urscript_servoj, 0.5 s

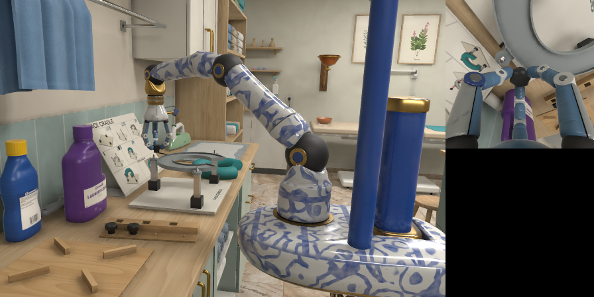R joints 27 45 -3 55 2 81 -145, 576 -281 193, -1 0 -100, -43 90 0, 27, tips 0 -20 146, 19 11 146, -19 11 146. Torso joints 590. Base. Camera 121 964 452, 16 -97 -20, -98 -17 2
servoj([0.4763, 0.7865, -0.0437, 0.9533, 0.0267, 1.4074, -2.5260])
rq_move(207)
set_thumb([0.000, -0.020, 0.146])
set_index([0.019, 0.011, 0.146])
set_middle([-0.019, 0.011, 0.146])
set_torso([0.590])
set_base([0.000, 0.000, 0.0000])

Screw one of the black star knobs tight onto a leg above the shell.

servoj([0.5235, 0.9327, -0.0173, 0.6859, 0.0065, 1.5173, -2.6812])
rq_move(233)
set_thumb([0.000, -0.005, 0.139])
set_index([0.000, 0.000, 0.136])
set_middle([0.001, -0.001, 0.135])
